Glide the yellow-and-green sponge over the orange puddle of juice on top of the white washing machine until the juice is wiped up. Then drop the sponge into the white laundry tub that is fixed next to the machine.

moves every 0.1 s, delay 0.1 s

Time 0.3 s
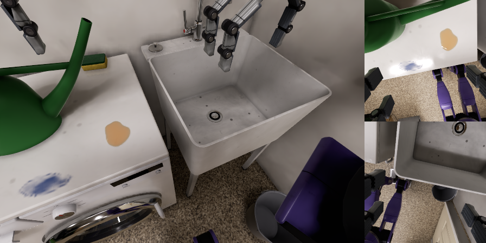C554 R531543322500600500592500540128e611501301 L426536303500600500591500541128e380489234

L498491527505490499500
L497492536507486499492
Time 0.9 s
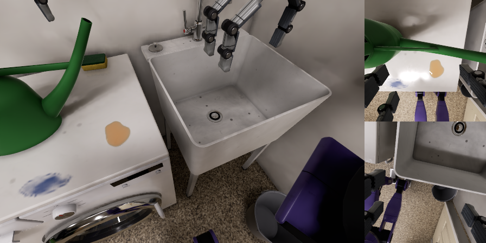C554 R531543322500600500592500540128e611501301 L424533325499599515575491565112e384487243

L492517545508483499500
L491521545507483498494e509506521
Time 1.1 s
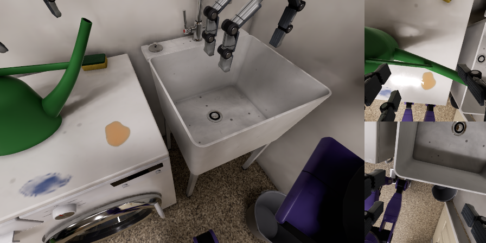C554 R531543322500600500592500540128e611501301 L422536335498598519566487574107e386488247

L491523545506482497500
L490526545506482497494
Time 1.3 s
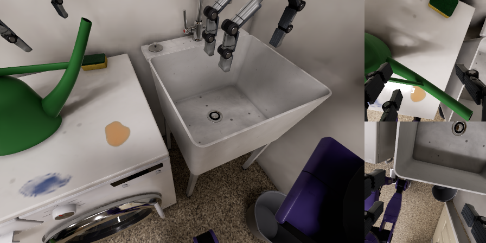C554 R531543322500600500592500540128e611501301 L420541345497597523555482582102e388489253

L490529545505483497500
L489531544503483496495
